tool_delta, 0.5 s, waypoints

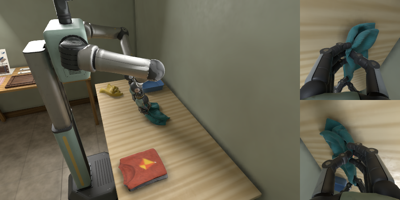R -25 781 992, 26 95 16, -90 30 -31, 0, tips 0 -4 143, 23 2 144, 0 12 148, -23 2 144. L -76 783 1130, 31 95 4, 89 -30 34, 3, tips 0 7 142, 23 -6 144, 0 -14 147, -23 -7 144. Base. Camera 897, 0 57 82, 100 0 0

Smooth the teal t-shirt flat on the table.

R503554534508500501500t500508496i500499500m500488496r500501500 L503446533492500500497t500494497i500500500m500508498r500500499 B500500500
